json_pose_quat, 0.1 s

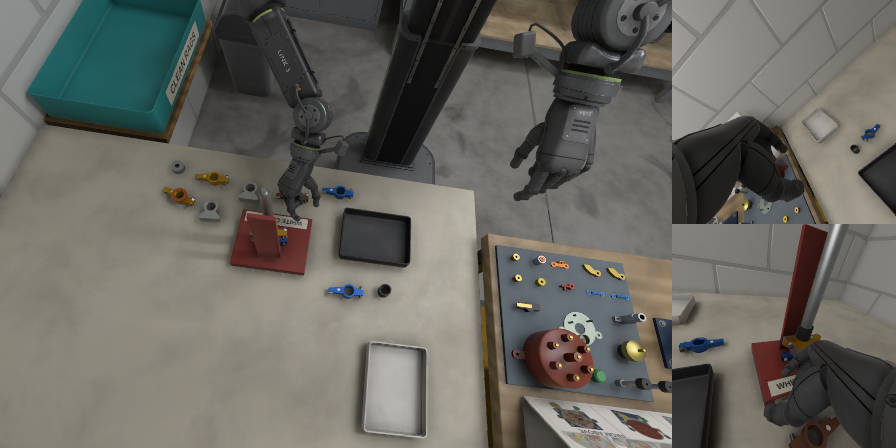R 496 -295 55, 32 37 -87, 76 -65 0, 26, tips 12 13 104, 12 65 105, 5 37 62, -8 34 55, -18 33 50. L 543 1 360, 0 0 -100, -100 0 0, 26, tips 12 -13 105, 13 -65 105, 5 -37 62, -9 -34 56, -18 -33 50. Base. Camera 823 -266 748, -40 5 -91, -11 99 11
{"right": {"position": [0.496, -0.295, 0.055], "rotation": [0.106, -0.879, -0.404, -0.231], "gripper": 0.026, "thumb": [0.012, 0.013, 0.104], "index": [0.012, 0.065, 0.105], "middle": [0.005, 0.037, 0.062], "ring": [-0.008, 0.034, 0.055], "little": [-0.018, 0.033, 0.050]}, "left": {"position": [0.543, 0.001, 0.360], "rotation": [0.001, -0.709, 0.705, 0.000], "gripper": 0.026, "thumb": [0.012, -0.013, 0.105], "index": [0.013, -0.065, 0.105], "middle": [0.005, -0.037, 0.062], "ring": [-0.009, -0.034, 0.056], "little": [-0.018, -0.033, 0.050]}, "base": [0.000, 0.000, 0.000]}

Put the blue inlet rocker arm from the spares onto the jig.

{"right": {"position": [0.557, -0.255, 0.060], "rotation": [0.105, -0.877, -0.406, -0.235], "ring": [-0.008, 0.034, 0.054]}, "left": {"rotation": [0.000, -0.709, 0.705, 0.000], "ring": [-0.009, -0.034, 0.055]}}
